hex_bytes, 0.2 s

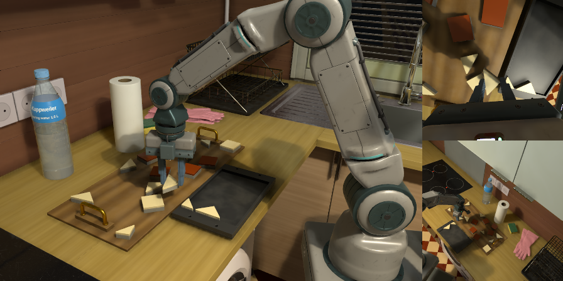R -86 485 796, 0 100 0, 99 0 -13, 33. Base. Camera 559, 1 43 90, 100 -2 0

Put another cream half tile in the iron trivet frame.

8999AA83D80C7F99D3CA8800800800
